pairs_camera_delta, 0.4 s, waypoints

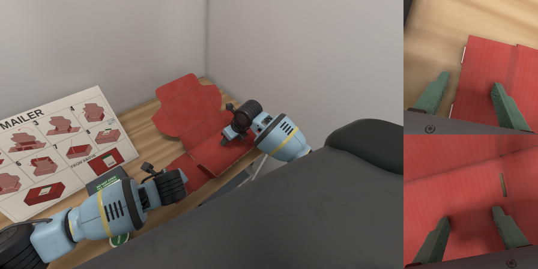R 118 21 743, -17 43 89, 78 -49 39, 60. L -121 181 615, -21 25 94, 76 -56 32, 60. Base. Head -25 52. Camera 614, 0 -62 -79

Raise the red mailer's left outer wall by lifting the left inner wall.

R: position x=+0 y=+6 z=+5 rotation rx=-0.5 ry=-0.1 rz=+0.0 grip=+1 | L: position x=+14 y=-10 z=+11 rotation rx=+0.2 ry=+0.5 rz=-0.2 grip=-1 | base forward=+0 left=+0 turn_left=+0.0 | head pan=+0.1 tilt=+0.0
